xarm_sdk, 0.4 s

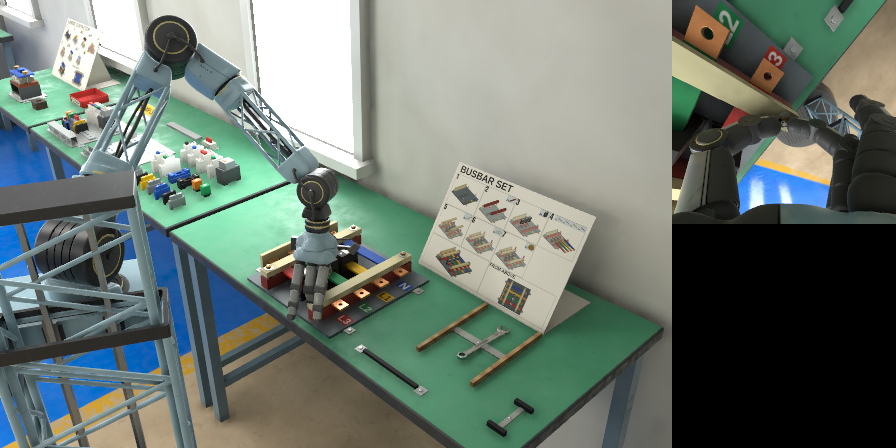R 100 -498 71, -18 10 -98, -86 47 21, 7, tips 0 -16 158, 30 94 176, 0 14 162, -30 101 174. Base. Camera -1273 -257 1066, 85 -18 -49, -23 -97 -4
arm.set_servo_cartesian([99.8, -498.4, 70.9, 168.1, 0.1, -118.9])
arm.set_gripper_position(38)
arm.move_thumb(0.0, -16.2, 158.2)
arm.move_index(30.3, 94.0, 175.9)
arm.move_middle(0.0, 13.9, 161.8)
arm.move_ring(-30.3, 101.4, 174.3)
base.move(0.0, 0.0, 0.0)

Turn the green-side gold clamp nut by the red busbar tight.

arm.set_servo_cartesian([100.1, -498.1, 67.7, 167.8, 0.5, -132.7])
arm.set_gripper_position(0)
arm.move_thumb(0.0, -2.1, 149.7)
arm.move_index(30.3, 94.0, 175.8)
arm.move_middle(0.0, -12.1, 143.8)
arm.move_ring(-30.3, 107.4, 170.0)
